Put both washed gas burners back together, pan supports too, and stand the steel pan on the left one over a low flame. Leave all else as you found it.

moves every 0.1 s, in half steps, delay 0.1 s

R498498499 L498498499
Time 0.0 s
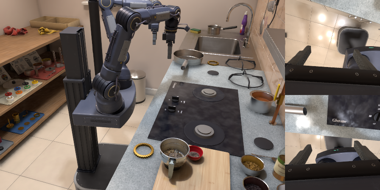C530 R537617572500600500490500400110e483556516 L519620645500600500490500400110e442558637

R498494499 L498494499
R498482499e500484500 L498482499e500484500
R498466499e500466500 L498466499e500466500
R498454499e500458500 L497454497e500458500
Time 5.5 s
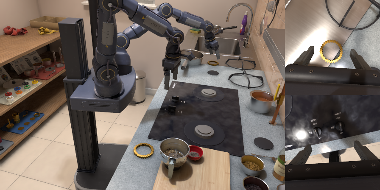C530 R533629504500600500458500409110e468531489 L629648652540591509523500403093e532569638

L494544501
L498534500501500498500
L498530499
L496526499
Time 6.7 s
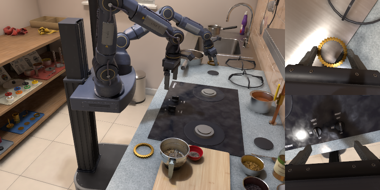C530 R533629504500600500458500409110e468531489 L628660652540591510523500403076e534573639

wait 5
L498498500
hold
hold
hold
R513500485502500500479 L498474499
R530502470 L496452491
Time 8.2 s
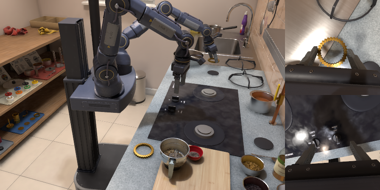C530 R545631493499600501458501409089e475532489 L625651642541591507518500402076e530565636

R566508432 L466490395500518500500e485470473
R568506432 L466490395500518500500
R566506434 L467492397500518500500
R568508434 L468492393500518500500
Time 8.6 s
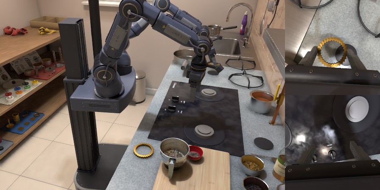C530 R560632478499600501458501409089e489538488 L618649619542591502504501400076e527558629

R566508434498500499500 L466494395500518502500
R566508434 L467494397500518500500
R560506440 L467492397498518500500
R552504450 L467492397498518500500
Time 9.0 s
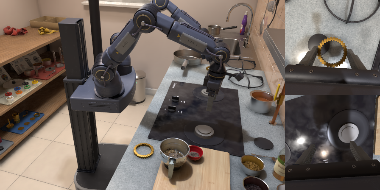C530 R575635463499600500458500409089e502548484 L611648595541591497490501400076e524553620

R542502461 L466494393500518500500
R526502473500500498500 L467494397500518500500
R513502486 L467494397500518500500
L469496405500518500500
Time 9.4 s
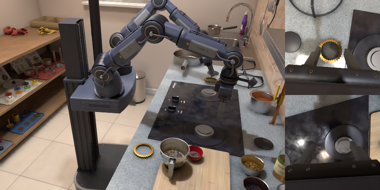C530 R583635455500600500458500409089e511557481 L604647572540591491477501403060e523551611

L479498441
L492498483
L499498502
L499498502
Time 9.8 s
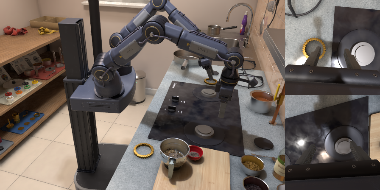C530 R583636455500600500458500409089e511557481 L601647561540591489471501404060e522551605

hold
hold
L499500506500494502533
L501500514499484504500
L502500518499478506500
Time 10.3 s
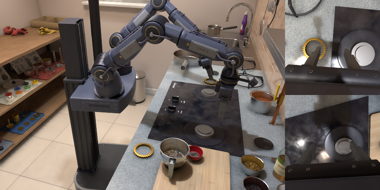C530 R583636455500600500458500409089e511557481 L601647562539591489472501404060e522551605

L503502522500472508500
L506502523498470509500
L504502526498468511500
L504502526498466511500
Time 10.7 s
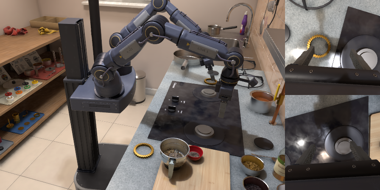C530 R583636455500600500458500409089e511557481 L602648566535594496492499400093e523552603

L506500523498468509500
L504500526500468510500
L504502526500468510500
L504502524500470508500
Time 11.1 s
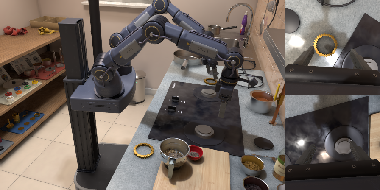C530 R583636455500600500458500409089e511557481 L603648571527596503517498402093e525554600

L503502520498474509500
L502500516499480506500
L501500512499484504500
hold
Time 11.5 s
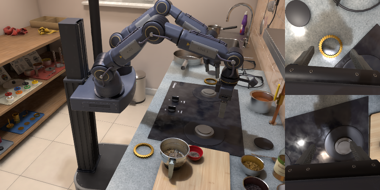C530 R583636455500600500458500409089e511557481 L605649576520598508537500407093e527557599

hold
hold
L499518502
L499538504
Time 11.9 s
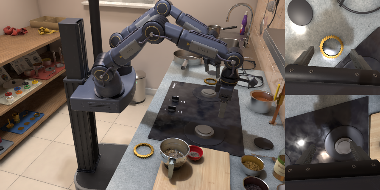C530 R583636455500600500458500409089e511557481 L605649576519598508540500408093e528558599

L499544504
L499534502
L497528503
L498524500
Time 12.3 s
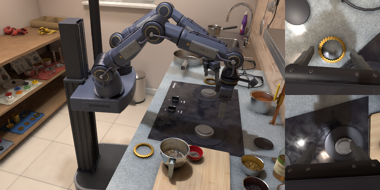C530 R583636455500600500458500409089e511557481 L605657577519598508540500408093e530561598

L498514500
L498504500
hold
L499498502500500500467
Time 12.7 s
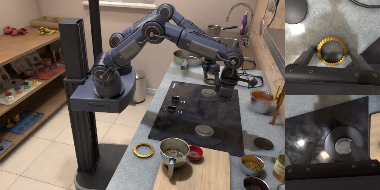C530 R583636455500600500458500409089e511557481 L605661577519598508540500408093e531563597

hold
hold
hold
hold
hold
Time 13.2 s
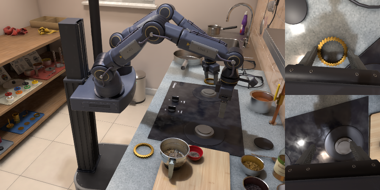C530 R583636455500600500458500409089e511557481 L605661577519598508540500408076e531563597

hold
hold
L498476500
L497456495
L489446474500506500500
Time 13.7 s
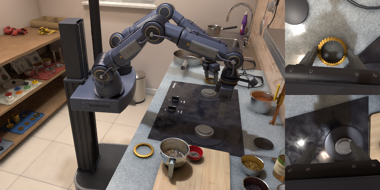C530 R583636455500600500458500409089e511557481 L605658577519598508540500408076e531562598

L481452447500514500500
L476460426500518500500
L471470414500522500500
L469480409500524500500
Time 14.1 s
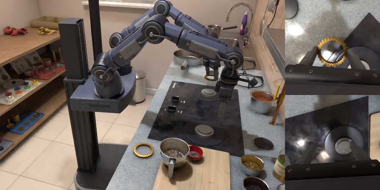C530 R583636455500600500458500409089e511557481 L601648564520598506530500404076e527558595

L469488407500524500500
L471496414500522500500
L475502422500520500500
L481504441500514498500
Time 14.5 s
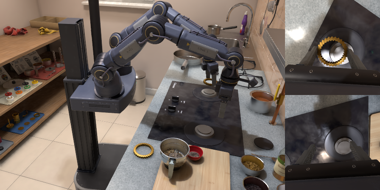C530 R583636455500600500458500409089e511557481 L595647544520598503513500401076e524558586

L484504461498510500500
L491500482498506500500
hold
hold
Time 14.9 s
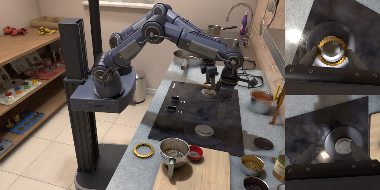C530 R583636455500600500458500409089e511557481 L593648536520598501506500400076e524560582

hold
hold
hold
L497498505
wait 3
L499514502
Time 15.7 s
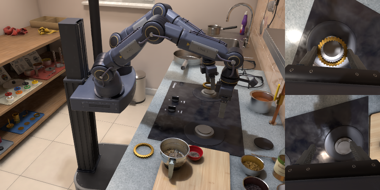C530 R583636455500600500458500409089e511557481 L592648537520598501506500400076e524560582

L497530505
L497532505
L497522505
L497518503
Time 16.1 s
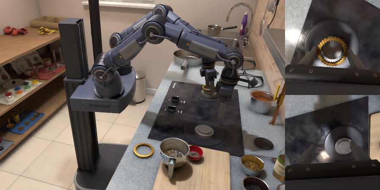C530 R583636455500600500458500409089e511557481 L592652537520598501506500400076e525562581

L499518502500500500514
hold
L499502502
hold
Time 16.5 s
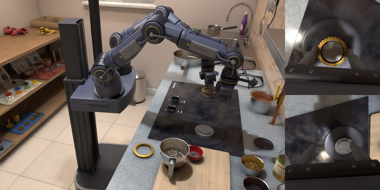C530 R583636455500600500458500409089e511557481 L592657537520598501506500400076e526563580

hold
hold
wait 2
R513504495497500495500 L497474503
R531512484493500487500 L496454509
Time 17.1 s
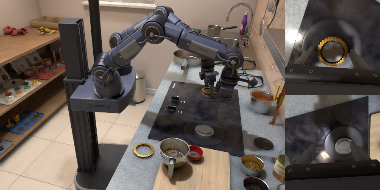C530 R583636455500600500458500409089e511557481 L592657537520598501506500400090e526563580

R546518476491502480500 L488450534500506502500
R557522472490502476500 L476456563502512508500
R567526469487502472500 L471458585500516510500
R572526464484502469500 L470460596500518510500
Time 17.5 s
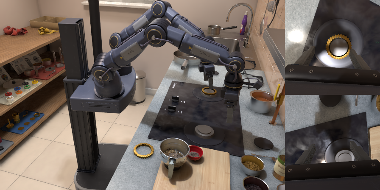C530 R593640450513599494457500410089e514561480 L590647544518598501502501400090e523556587

R572526464484502469500 L470462596501518512500
R571526462484500469500 L467462594503518512500
R566524465487500472500 L468462596503518512500
R555518472488502476500 L467462594501518512500
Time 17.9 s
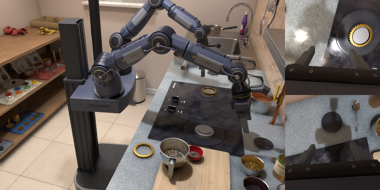C530 R607645443531594485456500410089e519568479 L585640562511599499490501401090e518547604

R542514479491502480500 L470464590500516510500
R528508487494500485500 L474470578502514510500
R515504492496500493500 L478476563502512508500
L485484541501508506500
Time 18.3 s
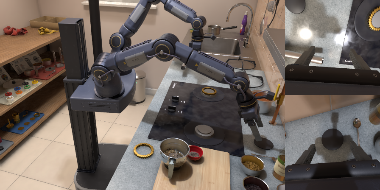C530 R618650437546586477455500411089e522575478 L579632581504600499477500403090e512542617

L491492523
hold
L498498500500500500500
hold
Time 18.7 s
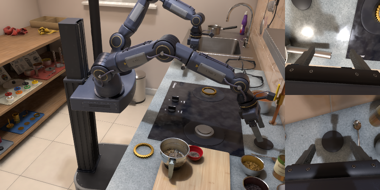C530 R619650436547585476455500411089e522576478 L576629589500600500472500404090e510541621

hold
hold
R497496503
L498500500
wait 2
L498498500
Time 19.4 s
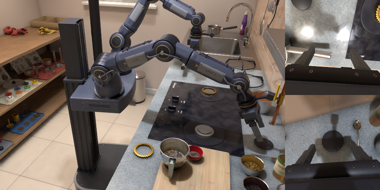C530 R619650436547585476455500411089e522575478 L576629589500600500472500404090e510541621

hold
R502508500
R512524497
R515534494
R515532492500500498500
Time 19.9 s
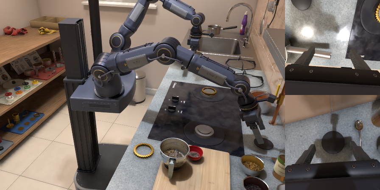C530 R621654436547585477455500411089e524578478 L576629589500600500472500404090e510541620

R513526495
R511522495
R507516496
hold
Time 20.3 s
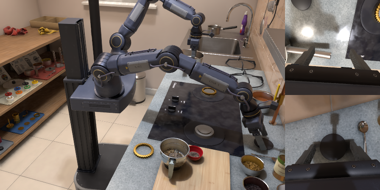C530 R624660434547585476455500411089e527586477 L576629589500600500472500404090e510541620

hold
R497496503500500500469
hold
hold
